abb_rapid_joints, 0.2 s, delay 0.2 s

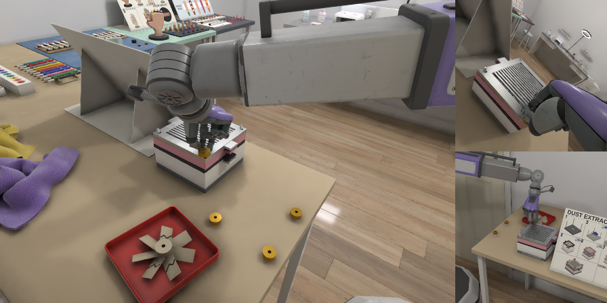R joints -21 79 165 -36 -90 108, 673 123 875, 1 -1 -100, 12 -99 1, 0, tips 29 49 114, 22 57 121, 6 61 121, -8 29 64, -17 31 56. Torso joints 695. Base. Camera 391 517 1216, 40 -71 -58, -85 -52 5
MoveAbsJ [-21.4,79.5,165.2,-36.1,-89.9,108.2], vmax, fine, tool0;
g_MoveTo 0.0;
Set_thumb [29.0,49.4,113.9];
Set_index [22.4,56.8,121.2];
Set_middle [6.3,60.5,121.4];
Set_ring [-7.9,28.5,64.1];
Set_little [-16.9,31.0,56.2];
Set_torso [694.6];
Set_base [0.0,0.0,0.0];

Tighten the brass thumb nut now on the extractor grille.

MoveAbsJ [-21.6,79.6,163.8,-35.7,-90.6,108.4], vmax, fine, tool0;
Set_thumb [21.2,49.4,115.2];
Set_index [22.1,52.0,119.7];
Set_middle [5.5,52.6,118.7];
Set_ring [-7.9,29.5,66.1];
Set_little [-15.9,31.0,59.2];
